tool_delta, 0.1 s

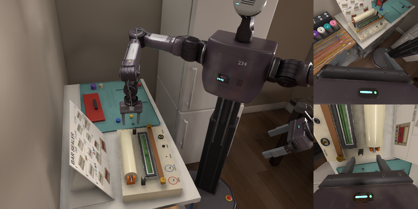R -85 813 999, 0 100 0, -98 0 -20, 64. L 410 542 590, -59 74 33, 49 0 87, 110. Base. Camera 1830, 4 57 82, 100 -6 0

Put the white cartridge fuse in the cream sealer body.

R441487515500500500500 L499499500500500500500 B500500500
